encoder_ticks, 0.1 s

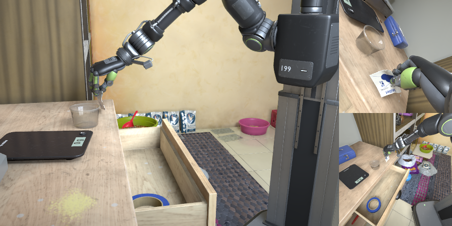R joints 138 7 -41 99 -59 19 56, 527 -464 228, 11 -29 -95, 92 -32 20, 0, tips 17 46 112, 26 59 112, 6 60 114, -11 54 112, -28 55 99. Torso joints 674. Camera 1149 438 473, -70 -66 -28, -69 73 0
3615,2125,1580,3176,1380,2263,2688,0,17,46,112,26,59,112,6,60,114,-11,54,112,-28,55,99,674

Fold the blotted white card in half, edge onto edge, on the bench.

3591,2097,1563,3185,1438,2288,2665,0,19,61,105,24,48,108,6,55,112,-11,53,112,-28,56,99,674
